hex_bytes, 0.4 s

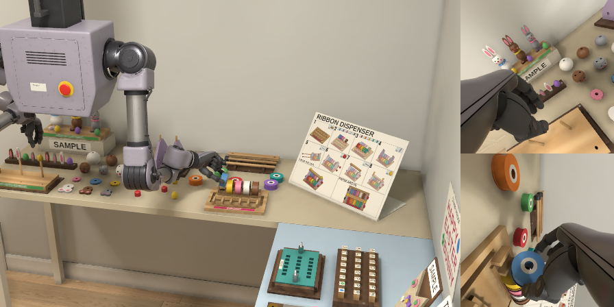R -27 967 1994, 81 57 -12, 18 -5 98, 31, tips 15 14 125, 23 76 126, 5 45 62, -12 43 55, -28 40 51. L -758 874 2105, 0 100 0, -21 0 -98, 20, tips 15 -30 125, 22 -65 126, 5 -64 125, -11 -40 67, -27 -37 59. Base. Camera 1849, 0 40 92, 100 0 0

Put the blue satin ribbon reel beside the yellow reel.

85E80F84983E7F5809D50800800800800800800800800800800800800800800800800800800800800800CA3800800800800800800800800800800800800800800800800800800
